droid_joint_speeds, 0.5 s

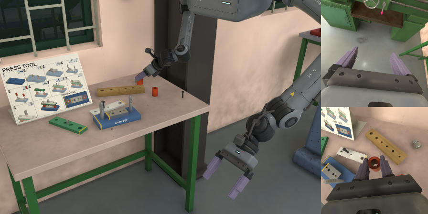R joints -57 20 -18 112 70 -30 -137, 73 -446 149, 28 -71 -65, -93 -37 1, 33. L joints 66 64 -123 94 14 -22 -89, 528 378 194, 73 -13 -67, -18 -98 0, 94. Torso joints 678. Base. Camera 1185 748 854, -64 -60 -48, -69 73 1

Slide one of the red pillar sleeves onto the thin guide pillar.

[0.06, 0.41, -0.19, 0.29, -0.36, 0.14, -0.39, 0.77, 0.00, 0.00, 0.00, 0.00, 0.00, 0.00, 0.00, 0.00, 0.000, 0.000, 0.000, 0.000]
